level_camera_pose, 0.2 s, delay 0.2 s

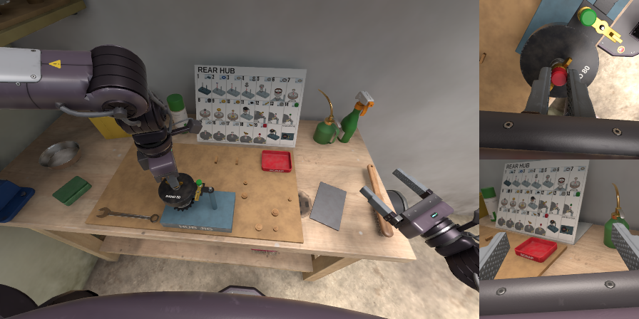R 359 408 258, -44 0 90, 90 0 44, 110. L -174 417 275, 0 100 0, 39 0 -92, 17. Base. Camera 623, 0 78 63, 100 0 0
R590602314456500590590500544110 L457604319500600500539500408017 B500500500

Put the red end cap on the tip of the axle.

R590602315 L457604319500600500539500408027
